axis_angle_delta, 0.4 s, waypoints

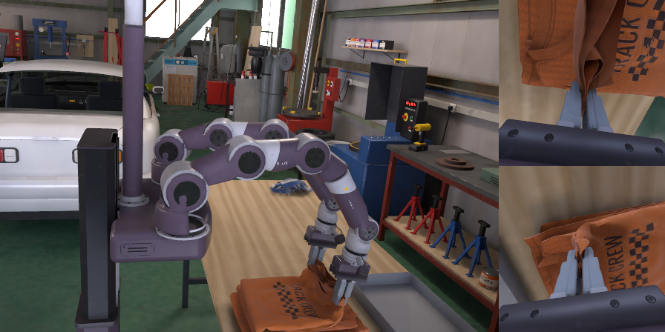R 509 -178 963, -18 1 -98, -98 0 18, 10. L 506 23 965, -18 -1 -98, -98 0 18, 9. Base. Camera -44 -1231 1654, 23 93 -27, 97 -22 7

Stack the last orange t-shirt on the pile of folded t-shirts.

right position: 0.9 0.0 -2.8; rotation: -0.33 -0.92 -0.23 0.8; gripper: 0.3
left position: 1.0 0.0 -2.8; rotation: 0.56 -0.77 0.32 0.6; gripper: 0.3
base: 0.0 0.0 0.0
